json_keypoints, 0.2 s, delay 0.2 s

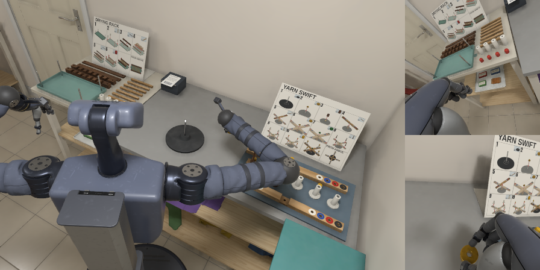R 527 -401 120, 32 18 -93, 50 -87 0, 14, tips 15 27 124, 15 67 125, 6 45 63, -10 43 56, -22 42 51. L 380 372 242, 0 0 -100, -100 0 0, 96, tips 15 12 123, 21 -106 124, 4 -106 125, -13 -107 122, -28 -104 102. Base. Camera -444 -218 1009, 72 -4 -69, 1 -100 7
{"right": {"points": [487.9, -423.3, 231.3, 518.3, -386.6, 119.9, 535.3, -416.0, 120.0], "thumb": [14.9, 27.2, 124.0], "index": [15.3, 66.9, 125.1], "middle": [6.3, 45.3, 62.9], "ring": [-10.1, 43.0, 56.2], "little": [-22.2, 42.2, 51.1]}, "left": {"points": [379.8, 371.7, 362.4, 321.8, 371.7, 242.4, 437.8, 371.8, 242.4], "thumb": [15.1, 12.0, 123.1], "index": [21.1, -105.7, 124.2], "middle": [4.0, -106.2, 125.3], "ring": [-12.5, -106.9, 121.5], "little": [-28.1, -104.4, 102.2]}, "base": [0.0, 0.0, 0.000]}

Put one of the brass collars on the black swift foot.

{"right": {"points": [514.2, -340.1, 253.0, 536.6, -300.0, 141.7, 551.6, -313.7, 141.7], "thumb": [15.8, 37.5, 121.7], "index": [16.6, 55.8, 122.1], "middle": [6.3, 45.4, 63.1], "ring": [-10.2, 42.4, 56.5], "little": [-21.9, 42.2, 51.2]}, "left": {"points": [379.7, 371.9, 362.3, 321.7, 371.9, 242.3, 437.7, 371.9, 242.3]}}
